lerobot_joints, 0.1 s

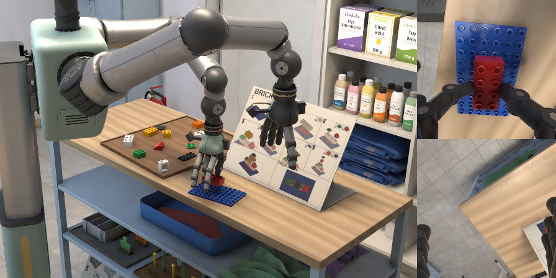R joints 132 40 -133 98 -72 28 51, 550 -302 1143, 0 0 -100, 0 100 0, 126, tips 0 -75 145, 23 74 147, 0 74 147, -23 74 147. L joints 90 15 -109 100 -71 -4 36, 470 32 924, 1 0 -100, 75 66 1, 25, tips 0 22 144, 23 -79 145, 0 -20 146, -23 -79 145. Torso joints 822. Base. Camera -65 -1720 1835, 26 88 -39, 96 -28 1
{"right_j1.pos": 131.6, "right_j2.pos": 40.0, "right_j3.pos": -133.2, "right_j4.pos": 98.2, "right_j5.pos": -72.0, "right_j6.pos": 28.3, "right_j7.pos": 50.8, "right_grip.pos": 100, "right_thumb_x.pos": 0.0, "right_thumb_y.pos": -75.3, "right_thumb_z.pos": 145.1, "right_index_x.pos": 23.0, "right_index_y.pos": 73.6, "right_index_z.pos": 146.7, "right_middle_x.pos": 0.0, "right_middle_y.pos": 73.6, "right_middle_z.pos": 146.7, "right_ring_x.pos": -23.0, "right_ring_y.pos": 73.6, "right_ring_z.pos": 146.7, "left_j1.pos": 89.9, "left_j2.pos": 14.9, "left_j3.pos": -108.5, "left_j4.pos": 99.6, "left_j5.pos": -71.5, "left_j6.pos": -4.1, "left_j7.pos": 35.6, "left_grip.pos": 20, "left_thumb_x.pos": 0.0, "left_thumb_y.pos": 22.4, "left_thumb_z.pos": 144.1, "left_index_x.pos": 23.0, "left_index_y.pos": -79.1, "left_index_z.pos": 144.6, "left_middle_x.pos": 0.0, "left_middle_y.pos": -19.9, "left_middle_z.pos": 145.7, "left_ring_x.pos": -23.0, "left_ring_y.pos": -79.1, "left_ring_z.pos": 144.6, "t1.pos": 821.9, "forward.pos": 0.0, "left.pos": 0.0, "turn_left.pos": 0.0}

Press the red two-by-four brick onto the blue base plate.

{"right_j1.pos": 131.6, "right_j2.pos": 40.0, "right_j3.pos": -133.2, "right_j4.pos": 98.1, "right_j5.pos": -72.0, "right_j6.pos": 28.3, "right_j7.pos": 50.7, "right_grip.pos": 100, "right_thumb_x.pos": 0.0, "right_thumb_y.pos": -75.3, "right_thumb_z.pos": 145.1, "right_index_x.pos": 23.0, "right_index_y.pos": 73.6, "right_index_z.pos": 146.8, "right_middle_x.pos": 0.0, "right_middle_y.pos": 73.6, "right_middle_z.pos": 146.8, "right_ring_x.pos": -23.0, "right_ring_y.pos": 73.6, "right_ring_z.pos": 146.8, "left_j1.pos": 90.0, "left_j2.pos": 14.9, "left_j3.pos": -108.5, "left_j4.pos": 99.6, "left_j5.pos": -71.4, "left_j6.pos": -4.1, "left_j7.pos": 35.5, "left_grip.pos": 8, "left_thumb_x.pos": 0.0, "left_thumb_y.pos": -3.6, "left_thumb_z.pos": 132.6, "left_index_x.pos": 23.0, "left_index_y.pos": -78.5, "left_index_z.pos": 144.9, "left_middle_x.pos": 0.0, "left_middle_y.pos": 18.2, "left_middle_z.pos": 124.2, "left_ring_x.pos": -23.0, "left_ring_y.pos": -78.5, "left_ring_z.pos": 144.9, "t1.pos": 821.9, "forward.pos": 0.0, "left.pos": 0.0, "turn_left.pos": 0.0}
